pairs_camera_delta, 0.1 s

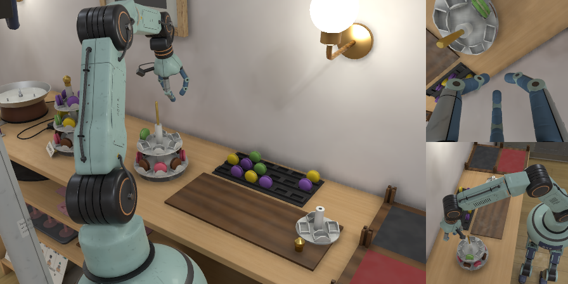R -130 -164 1465, 16 76 63, 18 -65 74, 32, tips 0 -24 147, 21 12 147, -21 12 147. Base. Camera 1656, -1 -88 -48

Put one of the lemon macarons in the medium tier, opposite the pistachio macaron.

position x=+50 y=+21 z=-7 rotation rx=-0.1 ry=+2.0 rz=+1.4 grip=-1 thumb thumb_x=+0 thumb_y=+0 thumb_z=+0 index index_x=+1 index_y=+0 index_z=+0 middle middle_x=+0 middle_y=+0 middle_z=+0 | base forward=+0 left=+0 turn_left=+0.0
